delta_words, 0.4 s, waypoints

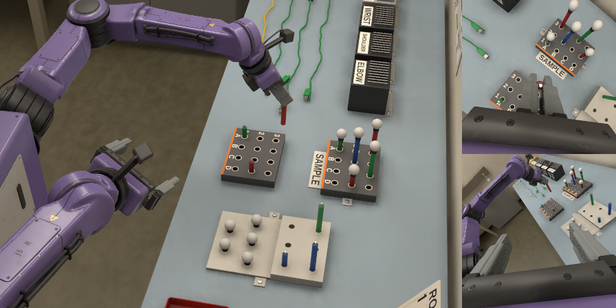R -144 852 891, 34 44 83, 78 37 -51, 94. L 118 1058 1335, 49 86 15, 30 0 -95, 11. Camera 1264, 0 68 73, 100 0 0

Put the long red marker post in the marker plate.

R right 0 L left 11 down 75 away 51 ccw 4 close 11
